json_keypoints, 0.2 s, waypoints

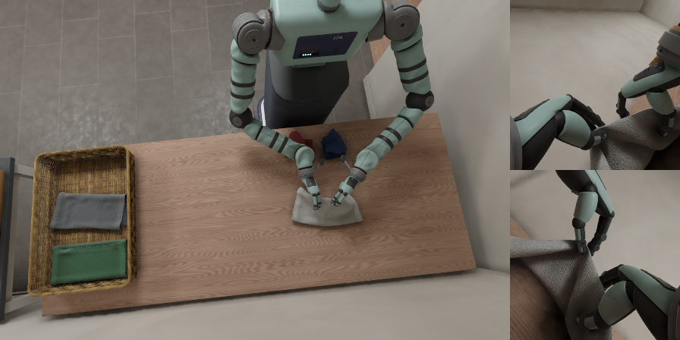R 583 -33 57, 71 8 -70, 70 8 71, 40, tips 13 12 105, 18 65 106, 3 64 105. L 585 33 110, 55 -46 -69, -53 44 -72, 2, tips 13 -31 104, 19 -46 106, 3 -46 105. Base. Camera 651 -268 1186, -20 1 -98, 9 100 -1
{"right": {"points": [498.2, -42.5, 141.3, 561.9, -35.7, 35.5, 604.1, -31.1, 78.3], "thumb": [13.2, 11.6, 104.6], "index": [18.0, 65.1, 105.6], "middle": [3.5, 63.8, 105.4]}, "left": {"points": [519.0, 88.7, 192.9, 579.5, 38.1, 101.8, 591.2, 28.3, 117.7], "thumb": [13.4, -31.1, 104.1], "index": [18.8, -45.6, 105.6], "middle": [2.8, -46.1, 105.3]}, "base": [0.0, 0.0, 0.000]}

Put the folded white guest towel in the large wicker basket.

{"right": {"points": [500.9, -43.7, 140.9, 566.0, -36.7, 36.5, 605.1, -32.4, 76.1], "thumb": [12.7, 13.6, 104.6], "index": [18.0, 62.8, 105.6], "middle": [3.4, 63.3, 105.4]}, "left": {"points": [518.9, 88.6, 193.1, 580.0, 37.5, 102.7, 590.6, 28.6, 117.2], "thumb": [13.8, -43.9, 99.4], "index": [16.8, -36.3, 101.9], "middle": [3.3, -41.1, 103.0]}}
